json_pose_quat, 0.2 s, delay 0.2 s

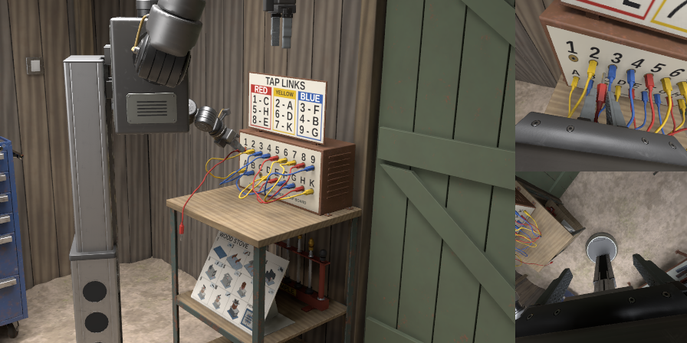R 378 -77 1444, 0 0 -100, 0 -100 0, 110. L 397 638 1004, 67 37 -64, 48 -88 0, 17. Base. Camera 12 -1576 1510, 20 95 -26, 98 -20 2
{"right": {"position": [0.378, -0.077, 1.444], "rotation": [0.000, -1.000, 0.000, 0.000], "gripper": 0.110}, "left": {"position": [0.397, 0.638, 1.004], "rotation": [0.106, -0.877, -0.226, -0.411], "gripper": 0.017}, "base": [0.000, 0.000, 0.000]}

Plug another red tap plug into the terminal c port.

{"left": {"rotation": [0.106, -0.877, -0.226, -0.410], "gripper": 0.000}}
